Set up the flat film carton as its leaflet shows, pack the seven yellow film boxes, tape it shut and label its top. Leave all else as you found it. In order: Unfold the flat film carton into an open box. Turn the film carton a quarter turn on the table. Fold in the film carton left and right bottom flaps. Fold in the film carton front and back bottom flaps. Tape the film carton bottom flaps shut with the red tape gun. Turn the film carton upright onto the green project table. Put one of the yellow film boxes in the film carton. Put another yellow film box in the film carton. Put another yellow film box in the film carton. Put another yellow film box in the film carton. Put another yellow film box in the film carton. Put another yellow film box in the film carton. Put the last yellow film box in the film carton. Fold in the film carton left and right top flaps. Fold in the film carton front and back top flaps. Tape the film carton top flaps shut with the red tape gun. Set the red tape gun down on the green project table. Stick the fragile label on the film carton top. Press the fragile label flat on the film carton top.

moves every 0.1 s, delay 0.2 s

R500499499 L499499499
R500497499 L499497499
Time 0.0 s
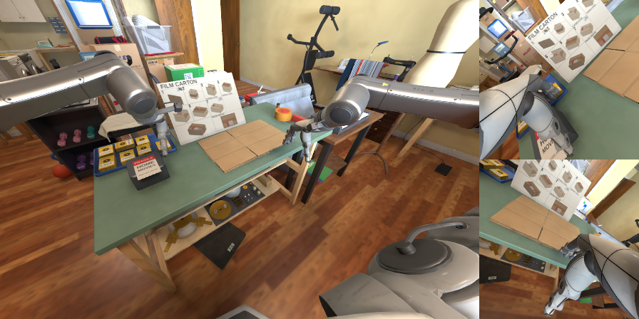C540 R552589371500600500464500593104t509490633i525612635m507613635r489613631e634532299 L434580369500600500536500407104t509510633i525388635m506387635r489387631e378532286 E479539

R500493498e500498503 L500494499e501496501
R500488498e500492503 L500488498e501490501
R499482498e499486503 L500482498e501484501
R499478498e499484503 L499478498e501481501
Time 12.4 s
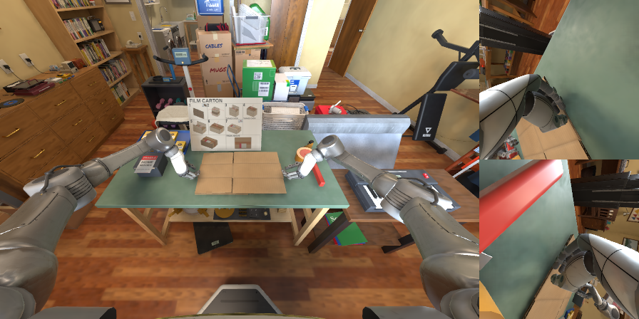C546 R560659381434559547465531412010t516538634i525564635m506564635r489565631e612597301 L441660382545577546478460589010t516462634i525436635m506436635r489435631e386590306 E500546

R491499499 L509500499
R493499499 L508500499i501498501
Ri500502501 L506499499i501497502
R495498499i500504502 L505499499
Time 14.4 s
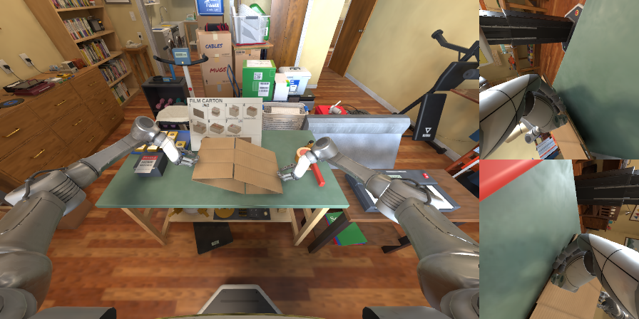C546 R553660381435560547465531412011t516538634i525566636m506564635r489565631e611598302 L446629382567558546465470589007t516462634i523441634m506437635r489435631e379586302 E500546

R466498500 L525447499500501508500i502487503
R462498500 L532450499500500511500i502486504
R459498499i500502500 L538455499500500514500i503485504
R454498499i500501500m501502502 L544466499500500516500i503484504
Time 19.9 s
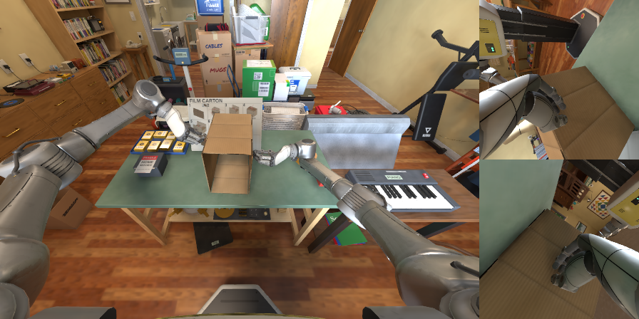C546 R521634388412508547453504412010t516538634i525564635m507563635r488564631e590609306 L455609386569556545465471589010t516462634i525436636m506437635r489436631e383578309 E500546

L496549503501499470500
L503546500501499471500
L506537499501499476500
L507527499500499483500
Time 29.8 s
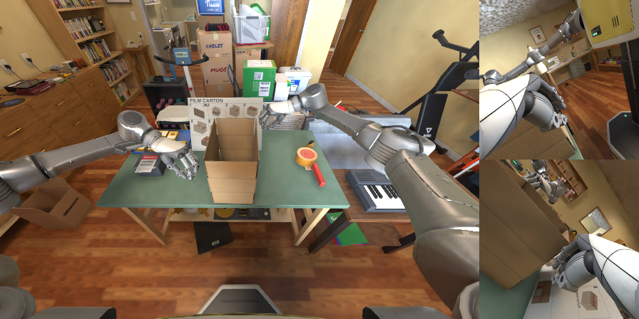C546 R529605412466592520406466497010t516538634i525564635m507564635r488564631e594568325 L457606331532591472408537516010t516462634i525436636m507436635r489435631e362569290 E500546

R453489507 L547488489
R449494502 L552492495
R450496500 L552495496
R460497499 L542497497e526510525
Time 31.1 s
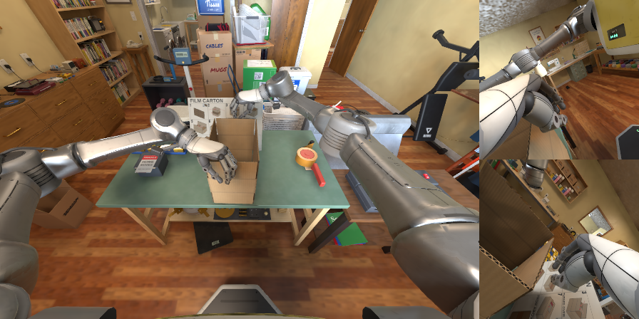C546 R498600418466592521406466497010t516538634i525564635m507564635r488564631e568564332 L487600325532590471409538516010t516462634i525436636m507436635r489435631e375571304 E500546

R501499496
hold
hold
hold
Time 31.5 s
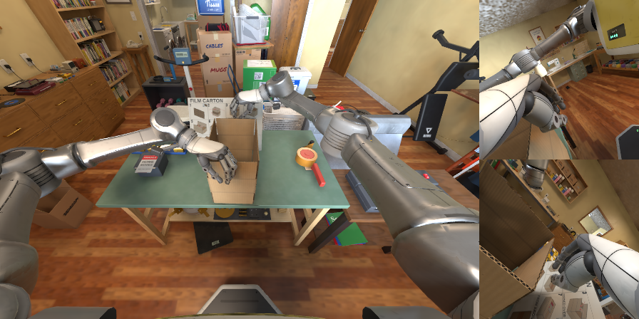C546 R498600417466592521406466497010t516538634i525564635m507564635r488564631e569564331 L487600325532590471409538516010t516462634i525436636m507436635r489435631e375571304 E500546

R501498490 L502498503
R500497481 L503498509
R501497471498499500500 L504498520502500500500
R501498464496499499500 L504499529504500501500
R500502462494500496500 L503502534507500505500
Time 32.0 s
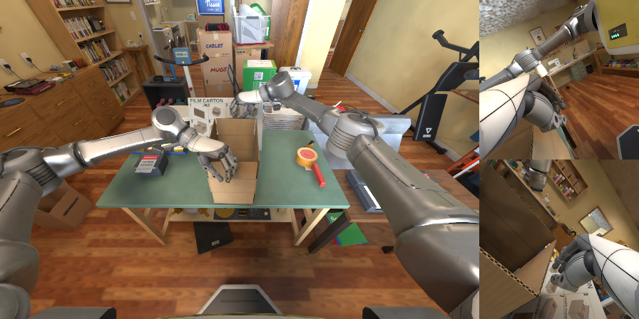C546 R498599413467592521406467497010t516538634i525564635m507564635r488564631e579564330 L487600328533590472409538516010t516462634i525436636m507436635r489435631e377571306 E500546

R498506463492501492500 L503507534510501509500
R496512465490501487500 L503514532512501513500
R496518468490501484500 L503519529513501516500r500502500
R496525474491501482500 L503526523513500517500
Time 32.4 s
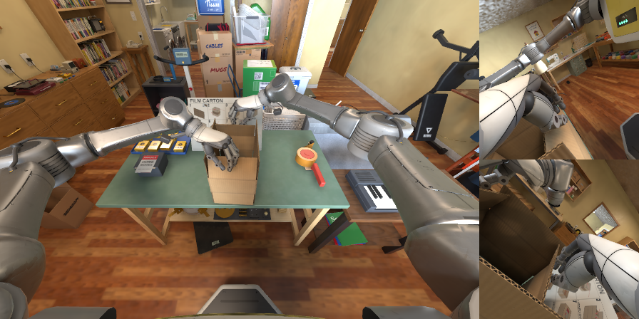C546 R497602398475596513403474501010t516538634i524563635m507564635r488564631e587560328 L488602342525595481406529521010t516463634i525436636m507436635r489434632e384566314 E500546

R497531479492500481500i501501501 L504530518513500518500r499503499
R496534483494500479500 L508531513511500520500r499503499
R495536487496500479500 L510530509509500522500r499503499
R497536494499500481500i501502500 L509531502506500519500r501500500
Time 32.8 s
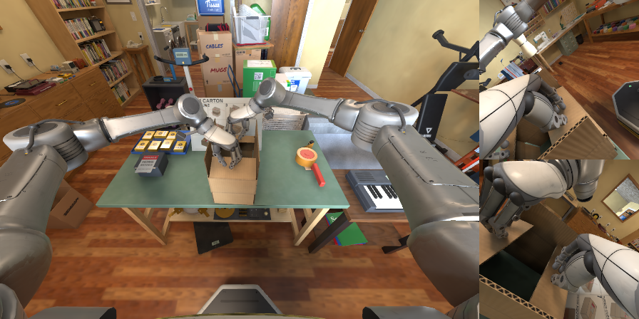C546 R497613388500600501400500503010t516538634i525563635m507564635r488564631e581554331 L489614352501600497403501524010t516462634i525436636m507436635r489436631e394559321 E500546

R499536501500500485500i500501500 L506533496505500515500r500499500
R499529509500500491500r501503501 L503529489503500509500
R500522512i499499500 L501522485i501496501
R501513512r500505502 L500513484i501495501
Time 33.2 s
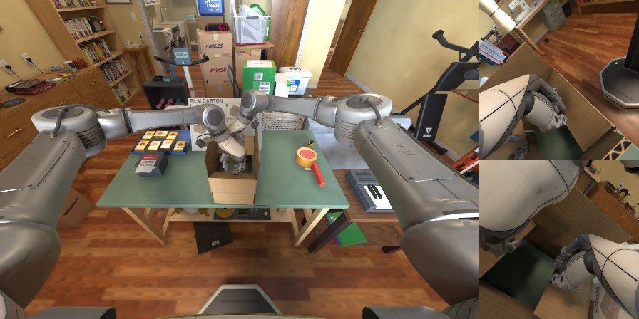C546 R496627387524597499403524503010t516538634i525565636m506563635r488561630e568555333 L491626354476597505406475524008t516462634i524439634m507436635r489436631e404556327 E500546

R500507509 L500507487
R500502504r500505502 L501502492i501495502
hold
Rr500504501 Li501495501
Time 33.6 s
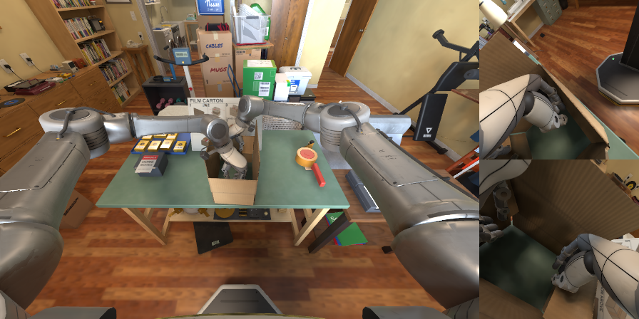C546 R496633392525597499403525503010t516538634i525563636m506563635r489563631e564559333 L491632348475597506406474523009t516462634i524438635m507436635r488436631e403558326 E500546

Rr499503501
Rr499503501 Li501496501
hold
hold
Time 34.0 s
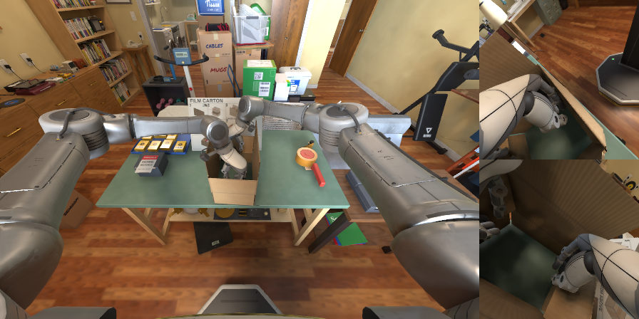C546 R496633392525597499403525503010t516538634i525563636m506563635r489565631e564559333 L491632348475597505406474523010t516462634i525436635m507436635r488436631e403558326 E500546

hold
Li501498500
hold
Rr499502501 Li501499500
hold
Rr500501501
hold
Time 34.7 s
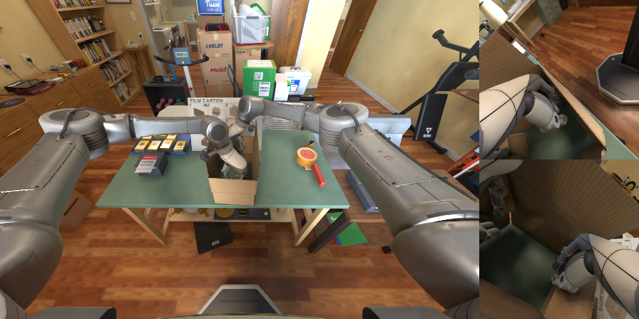C546 R496633392525597499403525503010t516538634i525563636m506563635r488565632e564558333 L491632348475597505406474523010t516462634i525436635m507436635r488436631e403558326 E500546

R501499498r500501500
R501496495r500501500 L500496503
R502492491 L501491507
R503484488 L501483512500501499500i500500501
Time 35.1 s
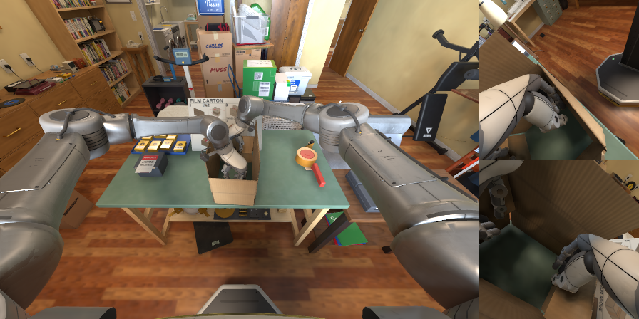C546 R496632391525597499403525503010t516538634i525563636m506563635r489565632e565558333 L491631349475597505406474523011t516462634i526435636m507436635r488436631e403558326 E500546

R503476487500500502500r500499500 L501475514500500498500
R502465489500500503500 L500466511500500497500i499500500
R501456492500500503500r500499499 L500458506499500497500i499501499
R501448495499501503500r500499499 L499450502499500497500
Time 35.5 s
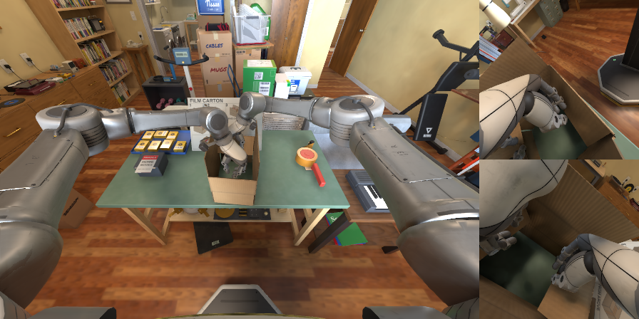C546 R497624387523597500403523503009t516538634i525563636m506563635r489565632e571552332 L491622354477597505406477524010t516462634i525435636m507436635r488436631e403554326 E500546

R501445497499500503500 L499447500500499497500t500502500i500499499m500498500r500498500
R503450498500500507500 L498452500499496494500t499505500i500495500m500495500r500495500
R505456499500500512500 L496459500498493488500t499508500i500492500m500492500r500491500
R508464499500500517500 L493465500497491483500t498510500i500490500m500490500r500490500
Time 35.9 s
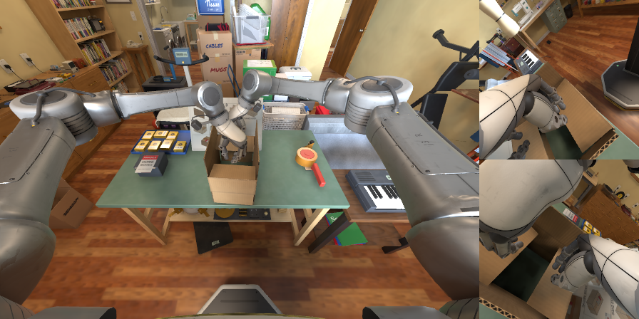C546 R497603386517598500402517503009t516538634i525563636m506563635r489564631e576541331 L491602355483598504404483522014t516464634i525435635m507434635r488434631e400545325 E500546

R510470498500500521500 L491470500497489480500t498511500i500489500m500489500r500489500
R514476492500500523500 L488475498497490478500t498511500i500489500m500489500r500489500
R521480485500500523500 L484479497497492478500t499509500i500492500m500492500
R530488473500500523500 L477485495497495478500t499505500
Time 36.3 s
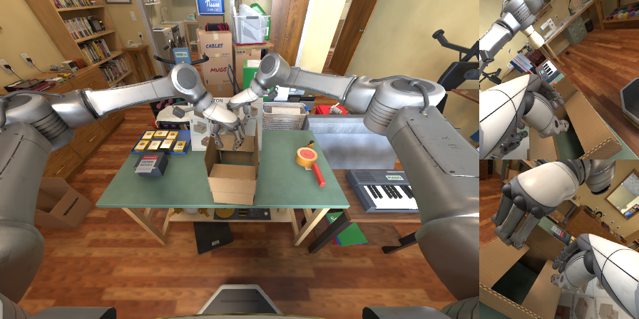C546 R500590385490600501401490503009t516538634i525563636m506563635r489564631e591545327 L488589355509600500401509509040t514477634i525421635m507421635r488420631e386549317 E500546

R537495462500500524500 L472491493498497479500i500498500
R541500456500500525500 L469495492499499479500
R543501454500500525500 L468495492499500479500
R543502453500500524500 L468496492499500479500
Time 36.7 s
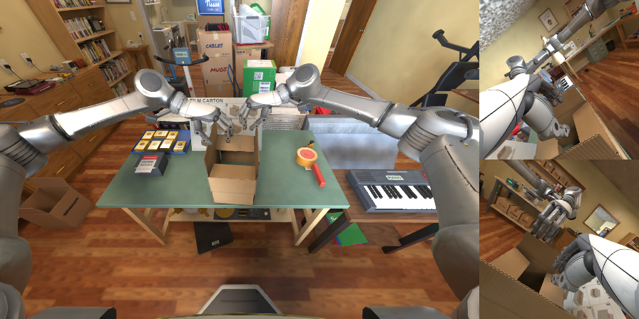C546 R512586372459591502409459503009t516538634i525563636m506563635r489564631e616559313 L479583353539592499408539504049t513482634i525417635m507416635r488416631e372561304 E500546

R541503454500499523500e537555442 L468497492498500479500
R537507459500499522500e526553445 L471502492498500481500
R531513465499499519500e517547451 L476509494499500484500
R520524476499499513500 L485521496499500490500
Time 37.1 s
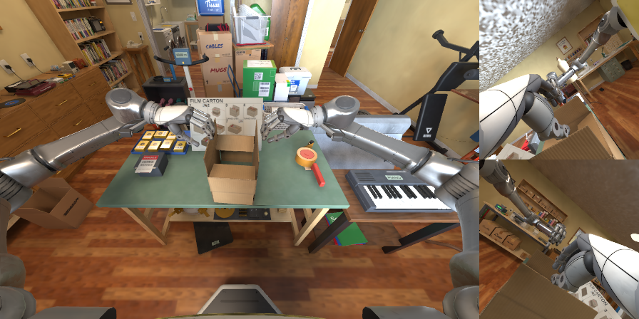C546 R527586354432573504427432502009t516538634i525563636m506563635r489564631e633580290 L467581350563578497423563503049t513482634i525416635m507416635r488416631e364575290 E500546

R510532487499499507500 L492531498499501495500
R503531496 L497530500
R500523499 L499522500500500499500
R500511498 L500511499
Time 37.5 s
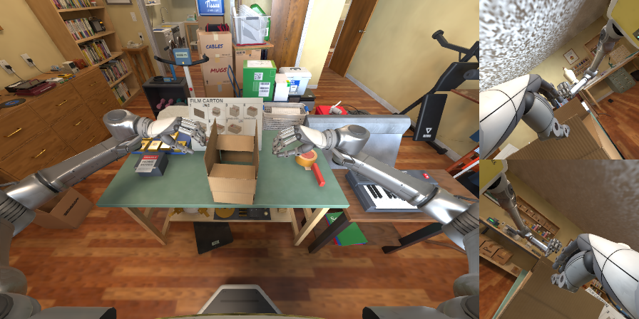C546 R533596348424564503436423502009t516538634i525563636m506563635r489564631e634592279 L463591350571571496429571503049t513482634i525416635m507416635r488416631e364585285 E500546

L500504497
R500499498
hold
hold
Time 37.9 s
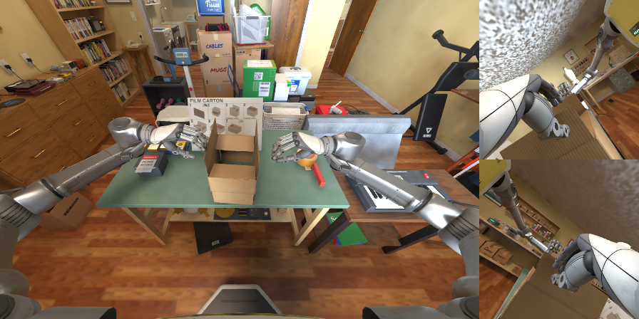C546 R533599347424564503436424502009t516538634i525563636m506563635r489564631e634593278 L463594349571570497430571503049t513482634i525416635m507416635r488416631e364587284 E500546

hold
R500499500 L499499499
R500499500 L499499499
R499499500
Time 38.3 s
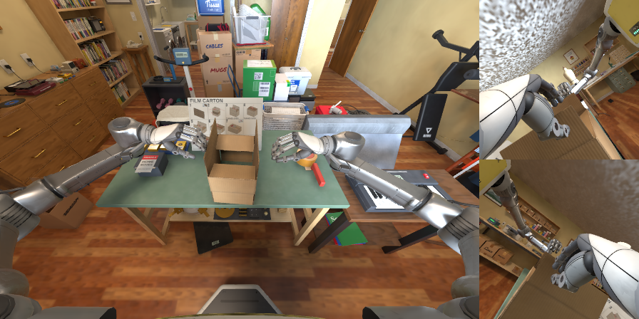C546 R532599348424565503435424502009t516538634i525563636m506563635r489564631e634593278 L463594349571571497430571503049t513482634i525416635m507416635r488416631e364587284 E500546

hold
hold
hold
R493501499 L507501499
R484502499 L514502499
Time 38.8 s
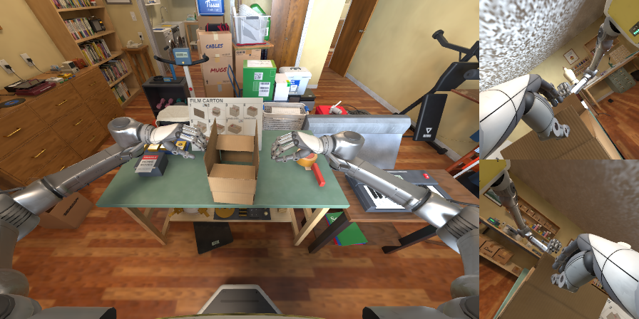C546 R532599348424565502435424502009t516538634i525563636m506563635r489564631e634593279 L462594350571571497430571503049t513482634i525416635m507416635r488416631e364587284 E500546

R474502499 L522502498
R467501500500501500500 L527502498
R463503500 L529503498
R463506499 L529504497
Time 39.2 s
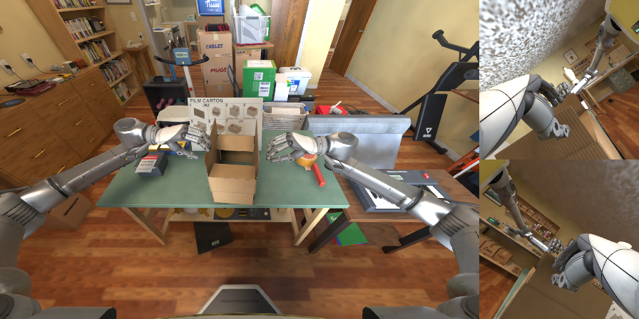C546 R524600348424565502435424502009t516538634i525563636m506563635r489564631e630595283 L469595349571571496429571503049t513482634i525416635m507416635r488416631e367589287 E500546

R466511499 L528509497e517513511
R470517500i501503501 L528516498
R476521500i501505501m500502501 L525524498
R482523501 L521528498500500500500
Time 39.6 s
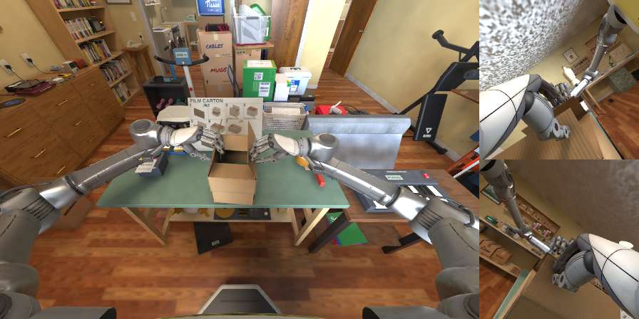C546 R510603349424565503436424503007t516538634i524560634m506562634r489564631e622600289 L480598349570571497429570503051t513483634i525416635m507416635r488416631e373593292 E500546

R488520507t499498501i500501500 L515526498500500502500t500498500
R494514517t499496502i500499500 L511520499500500505500t500498500
R498508530i500499500 L508512499501500510500
R500504539t498489504 L507506499501500514500
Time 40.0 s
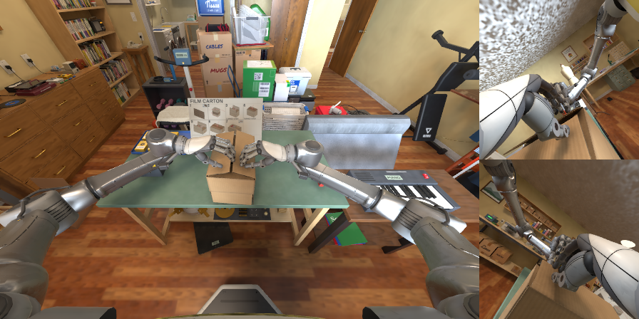C546 R504611351424564503436424503004t518545632i525565635m506564635r489564631e617604292 L487607349568573496427568503047t514480634i525416635m507416635r488416631e377596294 E500546

R501502538t497486504 L507504499501500517500
R502502530t497485504 L507504499501500519500t499504500
R502502521t497484503 L508503499501500522500t499505500
R501502515t497483503 L509504499501500525500t499507501
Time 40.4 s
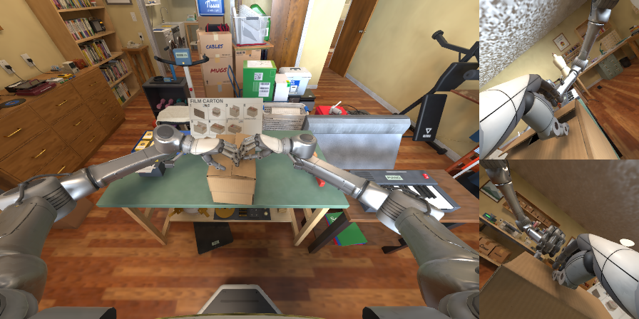C546 R505612365423564502436423503003t518544633i525564635m506564635r489564631e610602300 L490611349552586497414552504045t514478634i525416635m507416635r488416631e377582302 E500546

R501502512t497483503 L510506499501500526500t499508501
R501502511t497484503 L509507499501500525500t499508501
R502502508 L506507499501500521500t498509501
L503507500501500515500
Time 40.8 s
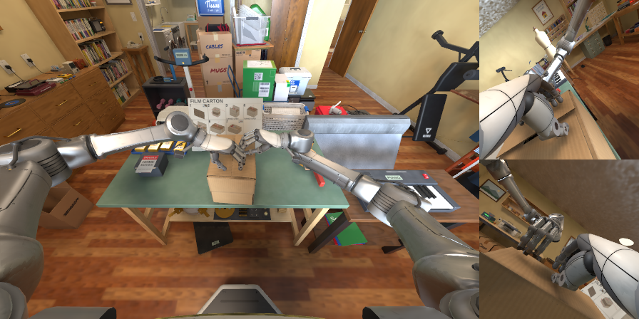C546 R505612371423564502436423503008t517539634i525564635m506564635r489564631e607601303 L492613349519598498402519504046t514478633i525416635m507416635r488416631e385560316 E500546

Rt498486502 L501505500501500508500t498509501
L499504500t498510501
hold
R500502500t498490501
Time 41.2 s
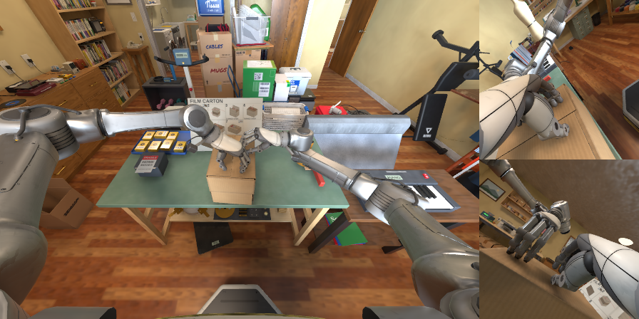C546 R505612373423564503436423503012t516535635i525564635m506564635r489564631e606601303 L493614349499600500400499504050t513483634i525416635m507417635r488416631e390552321 E500546

R501501500 Lt499505500
R504496500t498491501 Lm499499501
R508490500t499492501 Lt499504500
R518482500e510493498 Lt500498499i500502500m499500500
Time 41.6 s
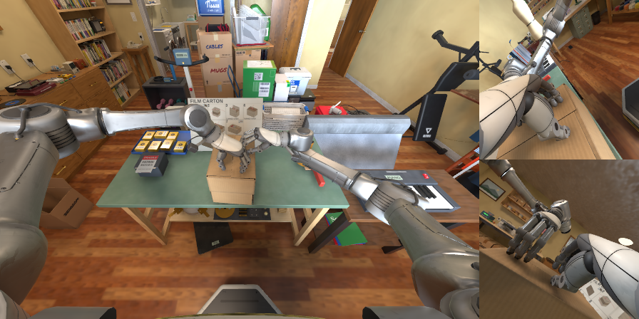C546 R505611373424564503436424503015t516533635i525564635m506564635r489564631e607601303 L493614349500600500400500504052t513484634i525416635m507417635r488416631e390552320 E500546

R529477499t500503500 Lt501491499i500504500m500502500
R541479498t501508499 Lt501486498i499506499m500503499
R549484498500500498500t501506499i500503500m500503500r500503500 Lt501486498i499507499
R553497501500499494500t500500499i500507500m500506500r500506500 Lt500491499i499505500m500501500
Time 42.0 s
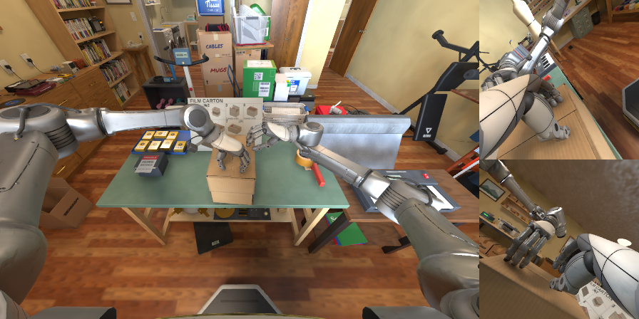C546 R516604372424565503435424503017t515531635i525564635m506564636r489564631e614596300 L493614349500600500400500504047t514480634i525417635m506418635r488416631e390552320 E500546

R554509504500499489500t499494499i500509500m500509500r500509500 Lt499499500i500502500
R554520507500499484500t499491500i500511500m500510500r500511500 Lt499503501i500501501m500499501
R554527508499498481500t498489500i500511500m500511500r500511500 Lt499504501i500499500m500498500
R554530508499498480500i500508500m500508500r500508500 Lt499505501
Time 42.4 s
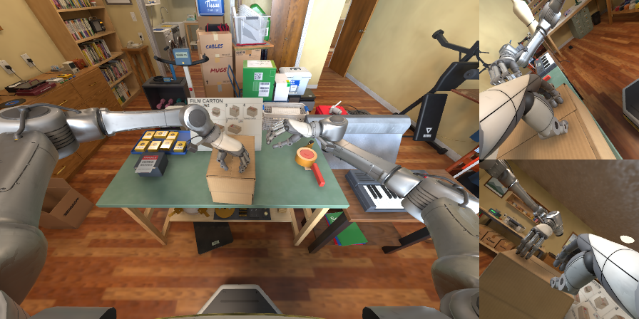C546 R538607374433575503425433502029t515528634i525573635m506573635r489574631e623587297 L493614349500600500400500504038t515474633i525419635m506419635r488416631e390552320 E500546

R554531509499499479500m500505500 Lt499506501
R554530509500499479500i500502500r500502500
R554530509500499479500 Li500498501m500499501
R553530508500499479500 Lt499506501
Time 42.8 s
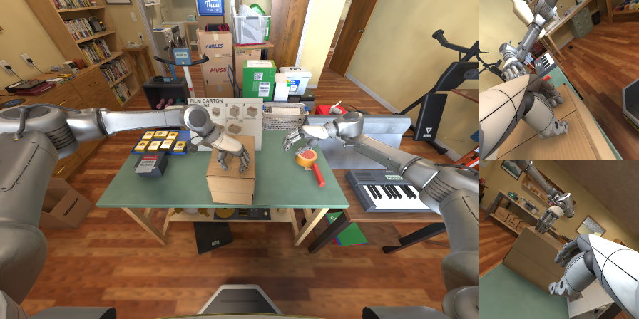C546 R562620377456590501410456501045t514521634i525581635m506581636r489582631e626578298 L493614349500600500400500504040t515475633i525419635m506418634r488416631e390552320 E500546

R552530508500499479500
R551529509500499479500
R547528508500499480500
R538523506500499483500
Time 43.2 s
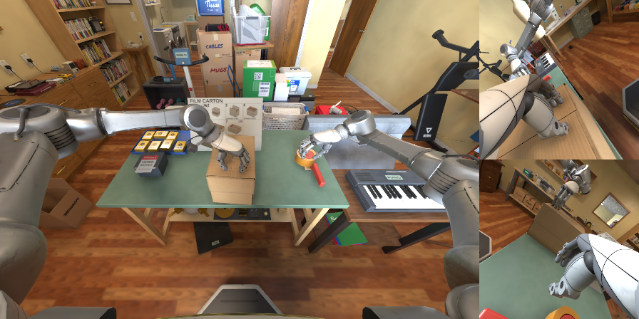C546 R585633381483598500402483500045t514520634i525582635m506582636r489582631e625574302 L493614349500600500400500504042t514477634i525419635m506418635r488416631e390552320 E500546

R527517504500499488500
R514509502
R504502501500500497500
R499499500
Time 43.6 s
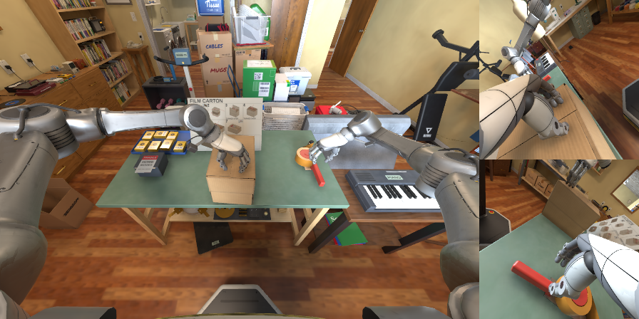C546 R599641383499600500400499499045t514520634i525582635m506582636r489582631e622573305 L493614349500600500400500504042t514477634i525420635m506418635r488416631e390552320 E500546

hold
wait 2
R498499499
hold
R498499498
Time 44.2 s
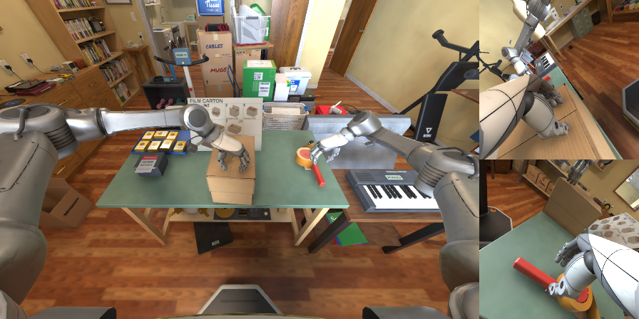C546 R599641383500600500400500499045t514520634i525582635m506582636r489582631e622573305 L493614349500600500400500504042t514477634i525419635m506418635r488416631e390552320 E500546

hold
hold
hold
R498508499
R497519499
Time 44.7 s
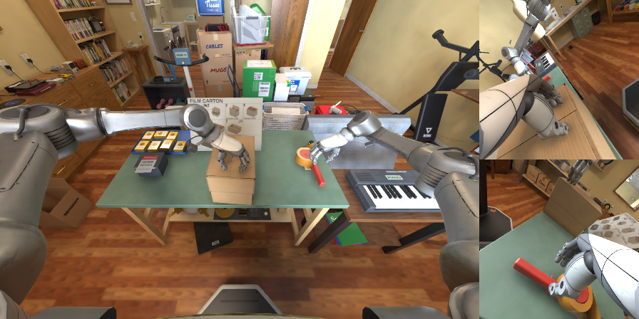C546 R599641383500600500400500499045t514520634i525582635m506582636r489582631e622573305 L493614349500600500400500504042t514477634i525419635m506418635r488416631e390552320 E500546

R497529499500501500500
R497532499
R497530498
R498524498501501499500
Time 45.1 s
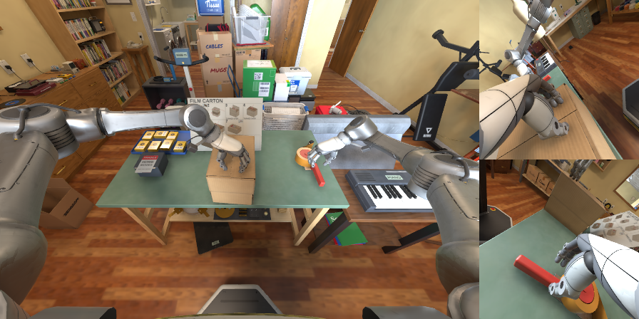C546 R598650383500600500400500500045t514520634i525582635m506582636r489582631e618579306 L493614349500600500400500504042t514477634i525419635m506418635r488416631e390552320 E500546

R499518498
R499513498
R498507499500500500500
hold
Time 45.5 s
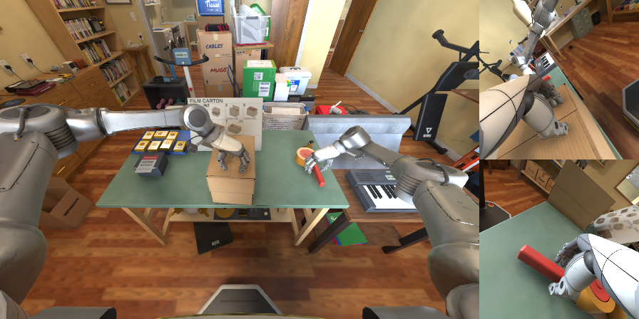C546 R598660383500600500400500501045t514520634i525582635m506582636r489582631e615584307 L493614349500600500400500504042t514477634i524419635m506418635r488416631e390552320 E500546

hold
R499498499t501503500i500498500m500498500r500499500
Rt501506500i500495500m500495500r500495500
Rt501506500i500495500m500495500
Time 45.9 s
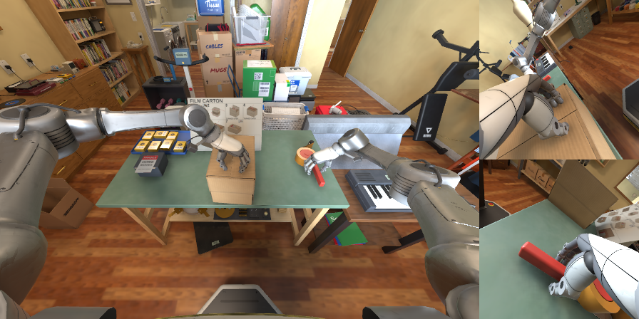C546 R598661383500600500400500501045t514520634i525582635m506582636r489582631e614584307 L493614349500600500400500504042t514477634i524419635m506418635r488416631e390552320 E500546

Rt501505500i500495500m500495500r500495500
Rt501505500i500495500m500495500r500496500
Rt501504500i500495500m500495500r500496500
Rt501505500i500495500m500495500r500496500
